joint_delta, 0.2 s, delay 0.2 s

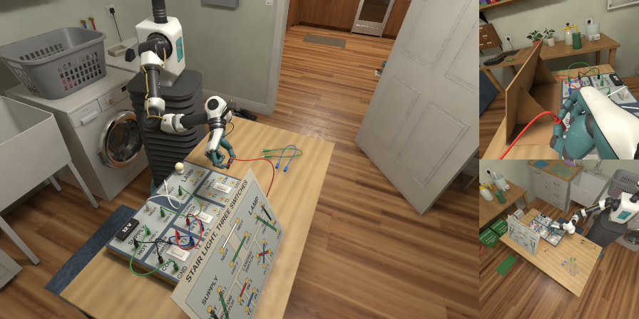R joints 19 52 91 -3 -90 128, 465 -669 199, 63 -37 -68, -50 -86 0, 2, tips 17 34 106, 18 58 108, 6 45 63, -10 43 55, -22 42 50. Torso joints 367. Base. Camera 591 -1311 830, -10 73 -67, 99 16 3

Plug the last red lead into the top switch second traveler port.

R388526483520580592498t500508496i502491495m500500499r500500500l501500500
